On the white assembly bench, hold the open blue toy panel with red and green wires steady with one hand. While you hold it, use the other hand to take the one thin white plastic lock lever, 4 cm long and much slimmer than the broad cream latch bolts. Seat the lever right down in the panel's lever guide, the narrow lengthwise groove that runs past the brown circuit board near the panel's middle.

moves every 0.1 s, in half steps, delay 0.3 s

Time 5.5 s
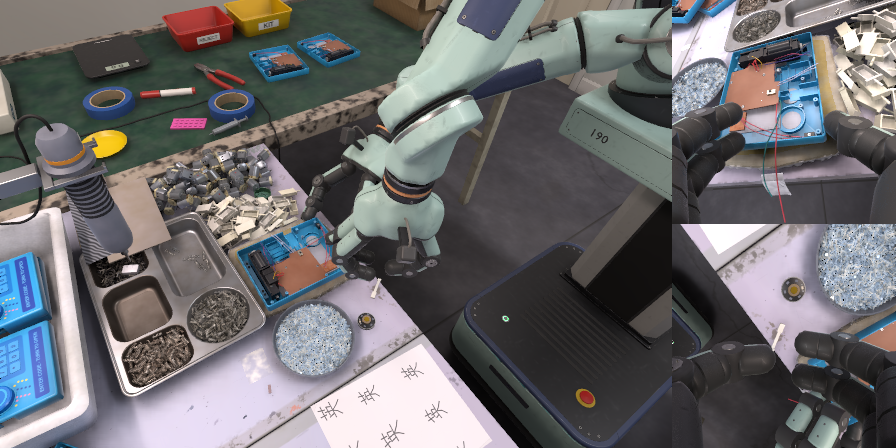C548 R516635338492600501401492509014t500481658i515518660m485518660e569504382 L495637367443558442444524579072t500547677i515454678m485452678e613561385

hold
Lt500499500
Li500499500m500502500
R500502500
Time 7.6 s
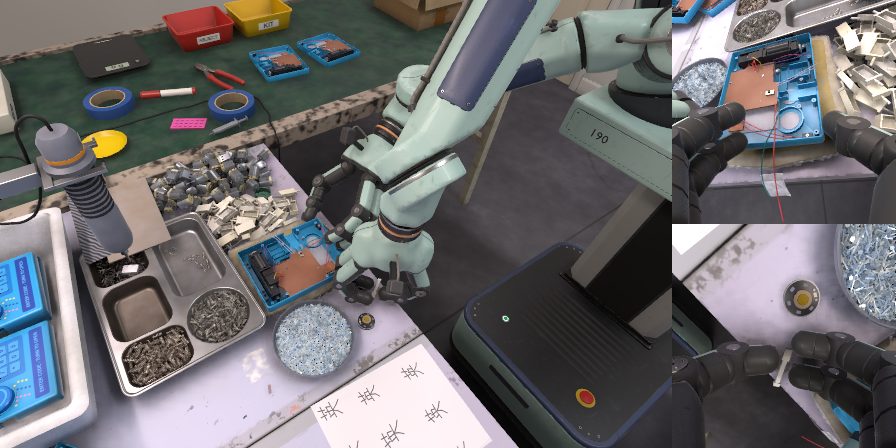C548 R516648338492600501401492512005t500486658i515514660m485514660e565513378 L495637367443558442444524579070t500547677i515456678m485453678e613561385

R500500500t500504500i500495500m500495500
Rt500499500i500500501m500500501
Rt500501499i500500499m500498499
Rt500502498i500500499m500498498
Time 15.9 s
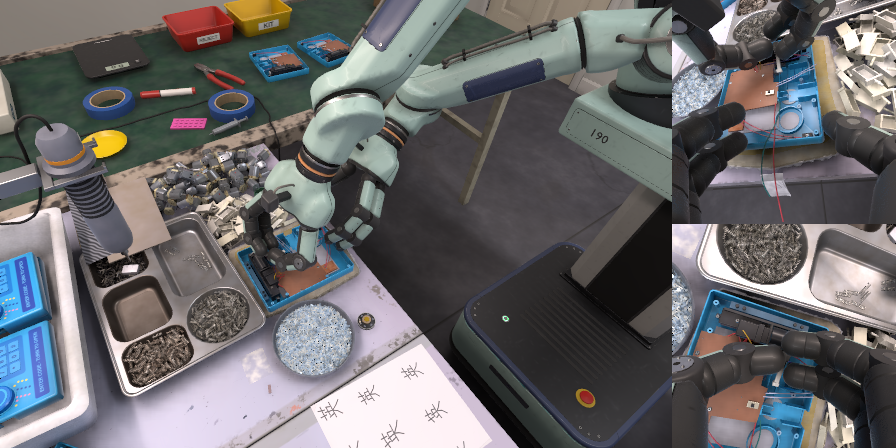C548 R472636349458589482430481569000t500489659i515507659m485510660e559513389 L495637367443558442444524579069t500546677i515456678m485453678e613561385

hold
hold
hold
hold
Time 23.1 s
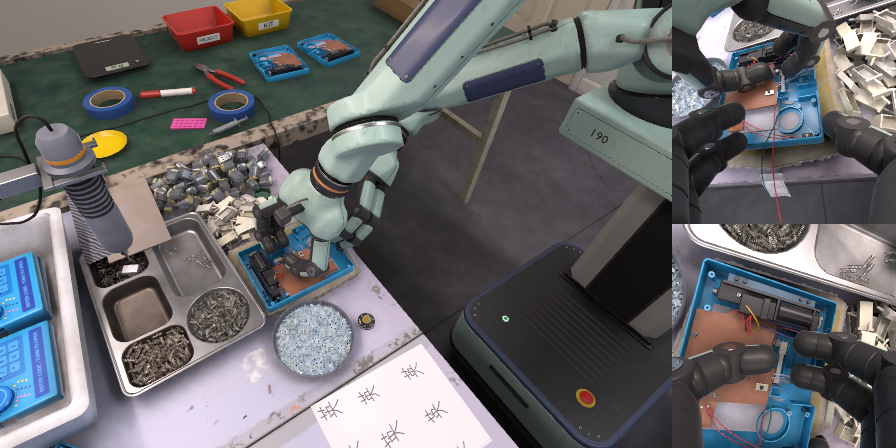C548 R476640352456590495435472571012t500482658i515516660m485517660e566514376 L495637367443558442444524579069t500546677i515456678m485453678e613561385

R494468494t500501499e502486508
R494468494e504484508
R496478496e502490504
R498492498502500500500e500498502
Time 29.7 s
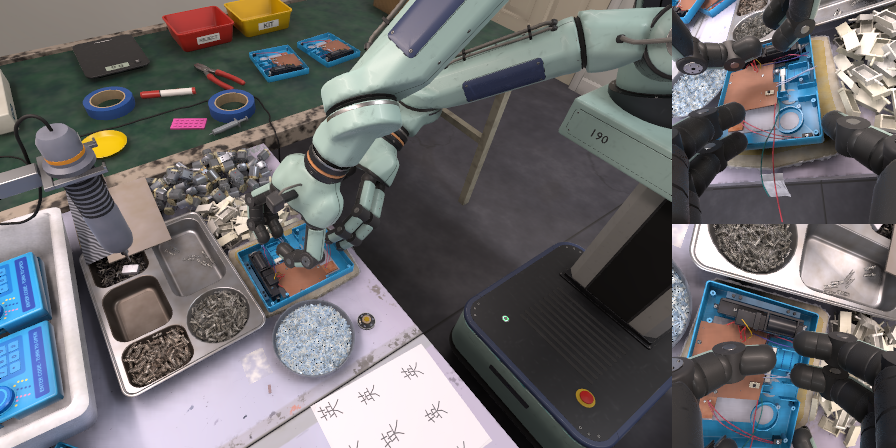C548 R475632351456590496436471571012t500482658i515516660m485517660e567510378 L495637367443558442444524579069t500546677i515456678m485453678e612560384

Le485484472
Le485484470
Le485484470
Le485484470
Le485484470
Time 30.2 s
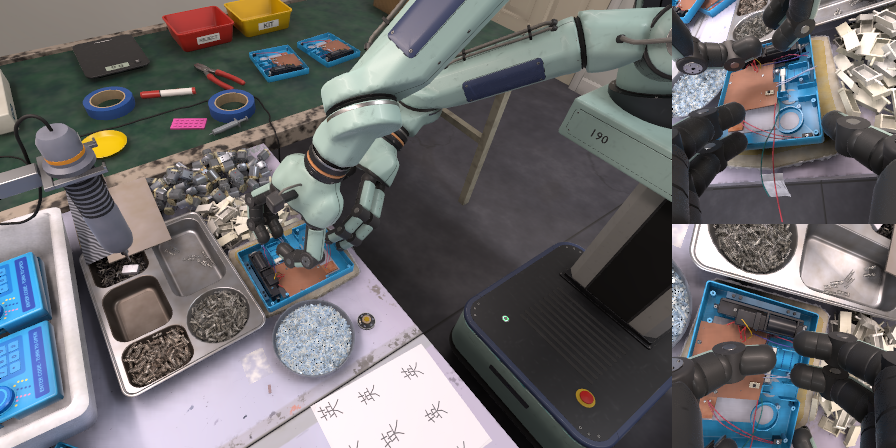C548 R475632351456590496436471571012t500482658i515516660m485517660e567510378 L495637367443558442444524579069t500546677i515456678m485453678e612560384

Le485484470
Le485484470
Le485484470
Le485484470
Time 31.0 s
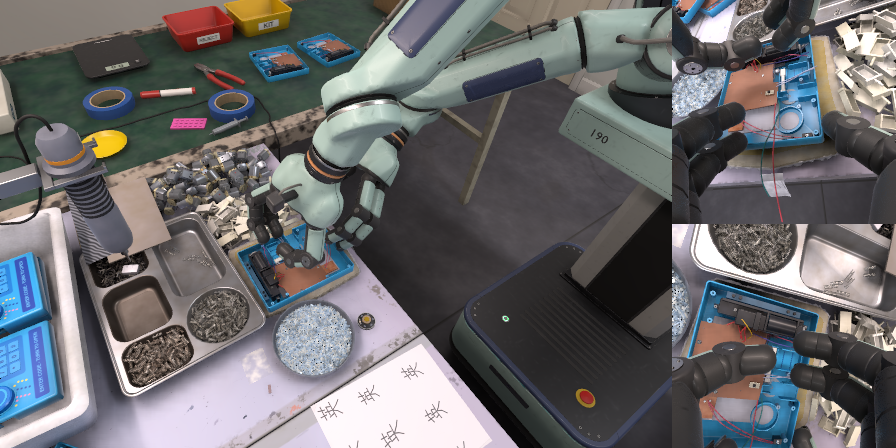C548 R475632351456590496436471571012t500482658i515516660m485517660e567510378 L495637367443558442444524579069t500546677i515456678m485453678e612560384

Le485484470
Le485484472
R500498500t500498500i500502500m500502500 Lt500500499i500499500e485484472
R500486500t500495500i500505500m500505500 L500498500t500504500i500495500m500498500e485484472
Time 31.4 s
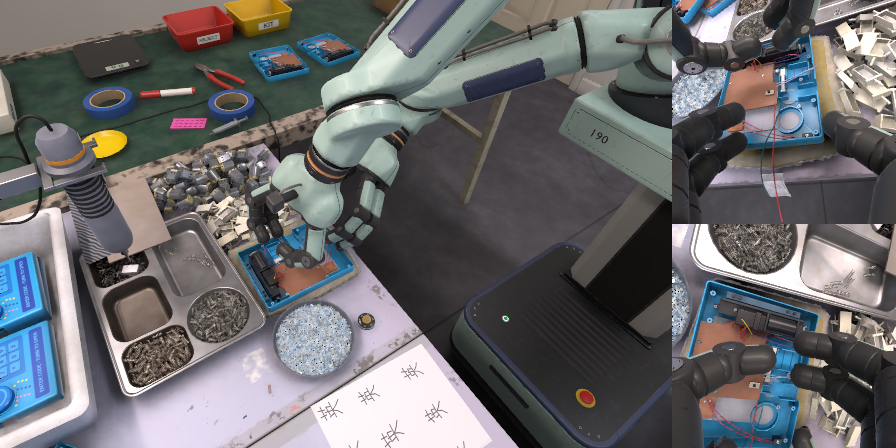C548 R475632351456590496436471571012t500482658i515516660m485517660e567510378 L495637367443558442444524579069t500546677i515456678m485453678e612560384

R500472500t500491500i500509500m500509500 L498494502t500511500i500489500m500491500e443496360
R500456500t500489501i500511500m500511500 L498486502t500514500i500485500m500487500
R502444500t500490502i500510500m500510500 L496474508t500514500m500487500
R498436500t500494501e510476508 L498452512t500514500e451510354
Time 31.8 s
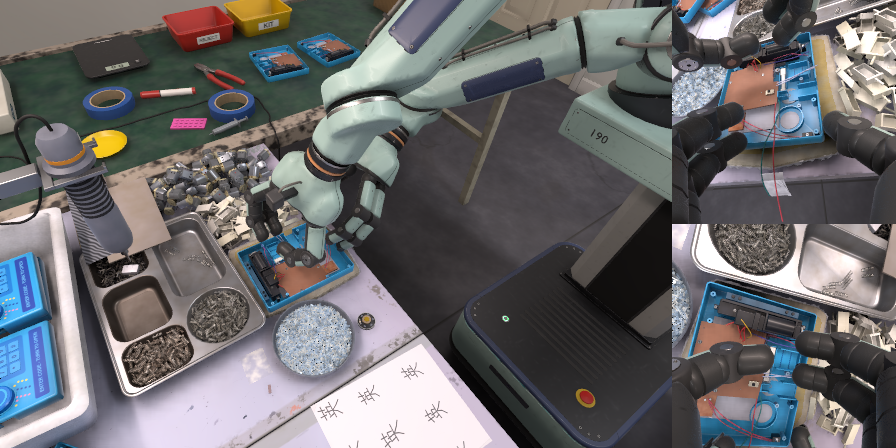C548 R475628351456590496436471571024t500476658i515523660m485523660e568509379 L496638367443559442445525579079t500550676i515449678m485449678e610559380

R498434500t500497500e519464515 L505432518t500515500m500497500
R498432500t500499499 L519406529t500516500
R498436502 L525384535t500515500
R500444500 L527364539t500502500
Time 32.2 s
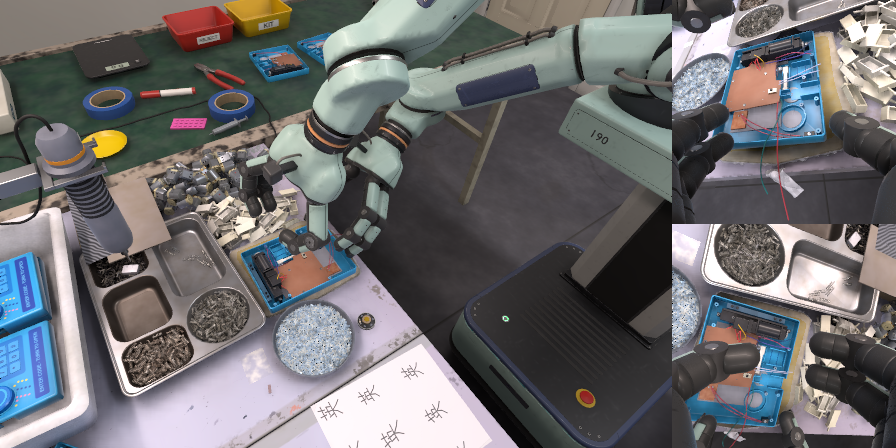C548 R475616350456590496435471571040t500468659i515530660m485530660e572501382 L498638367444559442444525579094t500556676i515440678m485439678e606557368

R502448498 L537386539t500495500
R502464500 L535444525t500494500
R498478502 L523478515t500496500
L510486506
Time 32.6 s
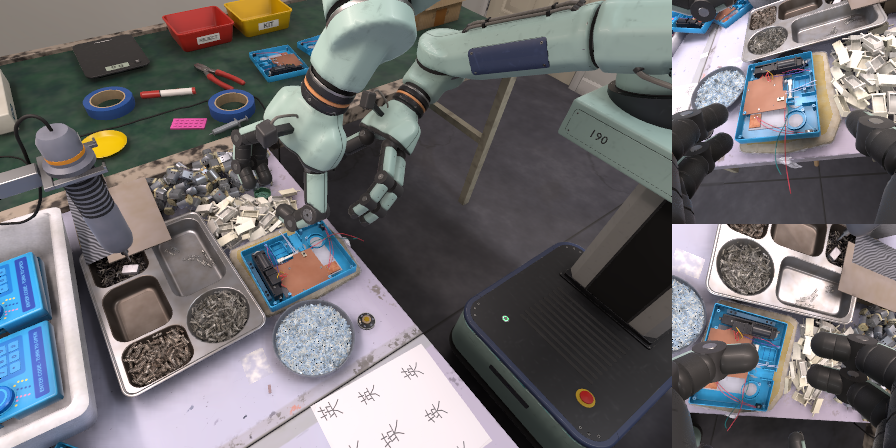C548 R475603351456590496436471571041t500467659i515531660m485531660e575495385 L504618374442558443444522580105t500566676i515440678m485439678e604543357

L506494502
hold
hold
hold
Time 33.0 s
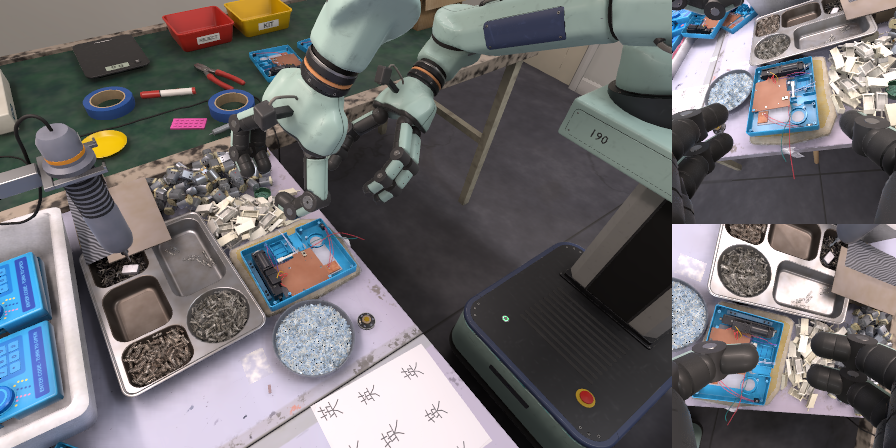C548 R475600351456590496435471571041t500467659i515531660m485531660e576494386 L507615376443558443444523580101t500563676i515440678m485439678e605539358

hold
hold
R500500500
hold
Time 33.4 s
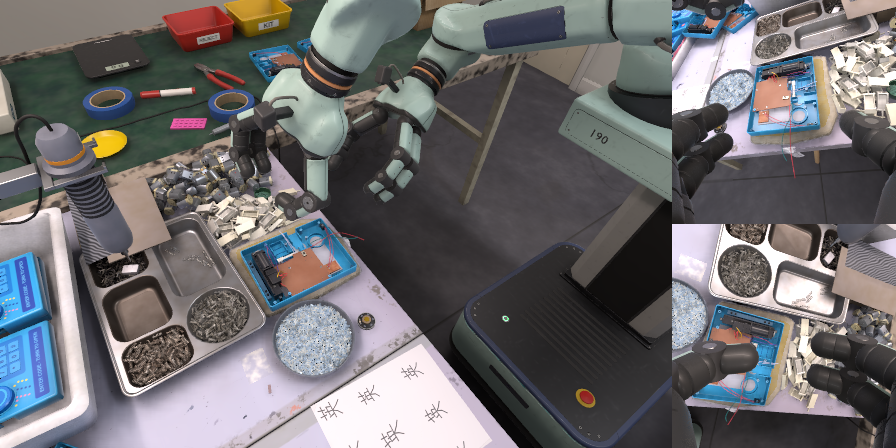C548 R475601351456590496435471571041t500467659i515531660m485531660e576494386 L507615376443558442444523579101t500563676i515440678m485439678e605539358

hold
hold
hold
hold
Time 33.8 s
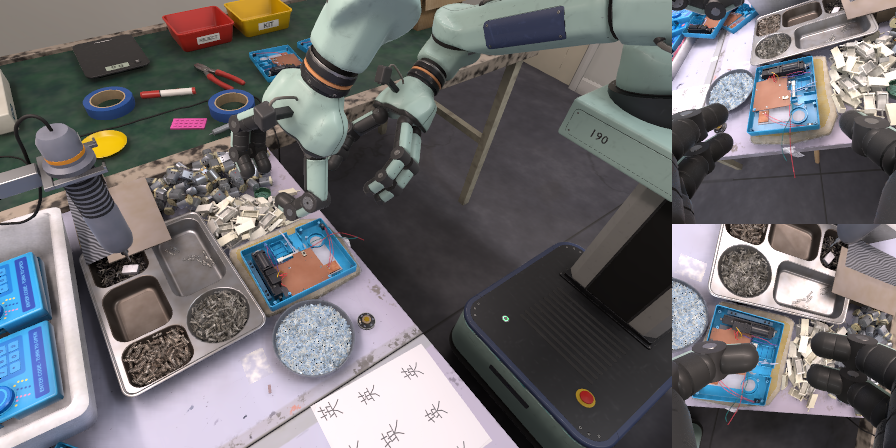C548 R475601351456590496436471571041t500467659i515531660m485531660e575494386 L507615376443558442444524579101t500563676i515440678m485439678e605539358

hold
hold
hold
hold
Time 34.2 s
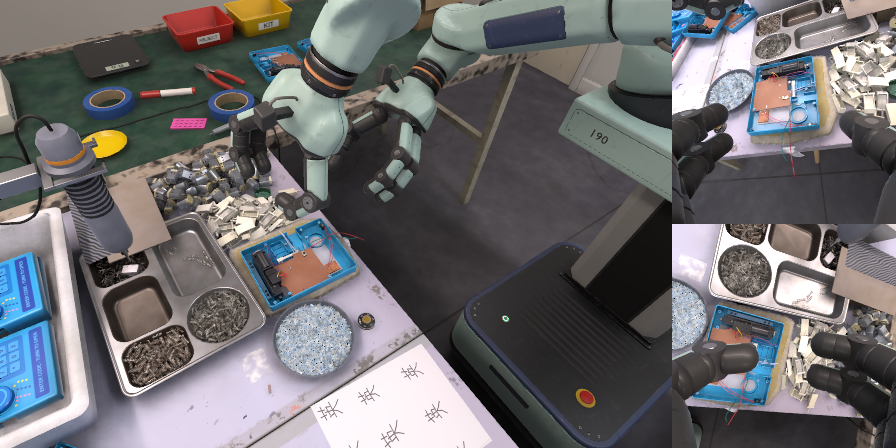C548 R475601351456590496436471571041t500467659i515531660m485531660e575494386 L507615376443558442444524579101t500563676i515440678m485439678e605539358

hold
hold
hold
hold
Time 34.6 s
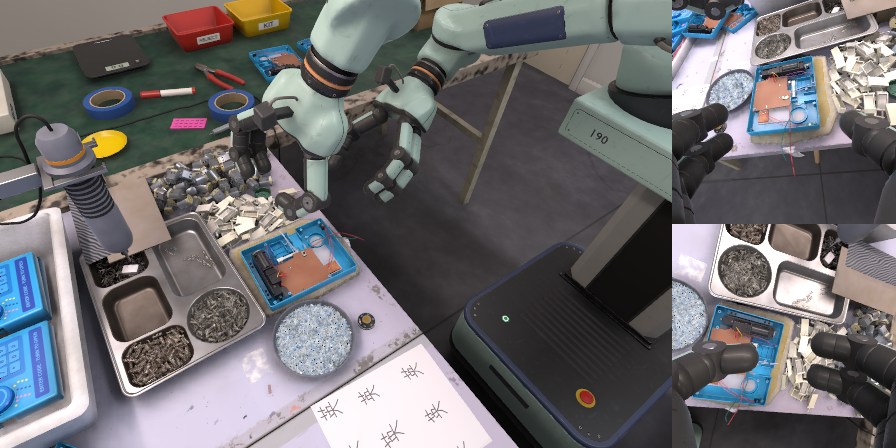C548 R475601351456590496436471571041t500467659i515531660m485531660e575494386 L507615376443558442444524579101t500563676i515440678m485439678e605539358

done
